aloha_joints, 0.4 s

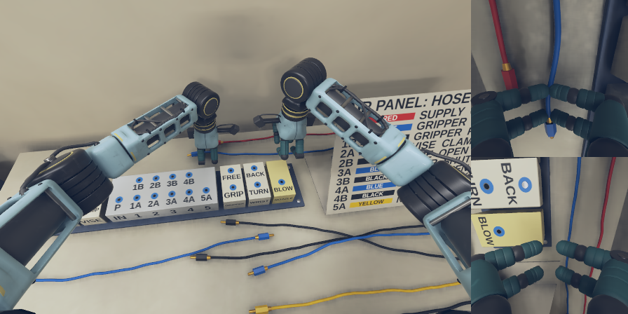R joints 54 25 -53 87 55 -104 41, 515 -133 91, 0 0 -100, 100 10 0, 14, tips 19 -15 109, 19 15 109, -19 15 109, -19 -15 109. L joints 58 12 -66 60 55 -88 46, 551 81 9, 0 0 -100, -100 -6 0, 0, tips 19 6 108, 19 -8 108, -19 -9 109, -19 9 109. Torso joints 706. Base. Head 0 54. Camera 128 -1 596, 58 0 -81, 0 -100 0
[1.017, 0.208, -1.150, 1.050, 0.962, -1.528, 0.801, 0.00, 0.019, 0.006, 0.108, 0.019, -0.008, 0.108, -0.019, -0.009, 0.109, -0.019, 0.009, 0.109, 0.936, 0.440, -0.933, 1.510, 0.964, -1.815, 0.709, 0.12, 0.019, -0.015, 0.109, 0.019, 0.015, 0.109, -0.019, 0.015, 0.109, -0.019, -0.015, 0.109, 0.706, 0.000, 0.000, 0.000, 0.000, 0.949]

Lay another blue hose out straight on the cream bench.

[0.933, 0.510, -1.068, 1.269, 1.003, -1.540, 0.745, 0.00, 0.019, -0.008, 0.095, 0.019, 0.012, 0.087, -0.019, 0.012, 0.087, -0.019, -0.013, 0.086, 0.964, 0.376, -0.953, 1.420, 0.946, -1.794, 0.688, 0.12, 0.019, -0.015, 0.109, 0.019, 0.016, 0.109, -0.019, 0.015, 0.109, -0.019, -0.015, 0.109, 0.706, 0.000, 0.000, 0.000, 0.000, 0.949]
